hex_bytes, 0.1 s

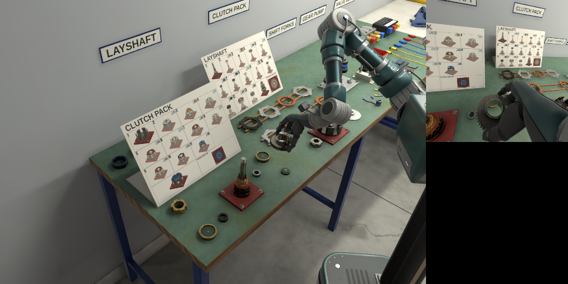R 237 777 985, -45 88 -13, -28 0 96, 55, tips 15 -1 124, 15 94 125, 6 45 63, -10 43 56, -22 41 51. Base. Camera 930, -1 62 78, 100 1 0

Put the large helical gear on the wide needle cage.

8A77DE7F786B80773994C800800800800800800800800800800800800800800800800800800
